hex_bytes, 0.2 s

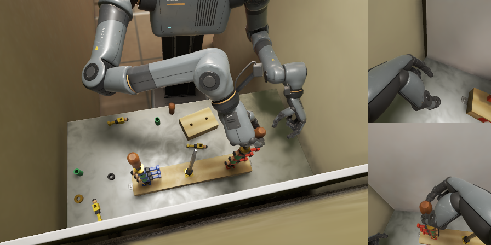R 216 549 215, 63 76 12, 4 13 -99, 13, tips 17 25 123, 25 64 125, 6 45 64, -14 43 57. L 421 798 334, -39 82 -42, -83 -11 54, 32, tips 17 -13 123, 27 -80 125, 6 -44 75, -13 -40 66. Camera 949, 4 91 41, 100 -4 0

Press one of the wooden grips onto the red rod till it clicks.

80080480B800800800FFF8008008008008008008008008008008008007FF800800800800800AAA800800800800800800800800800800800800
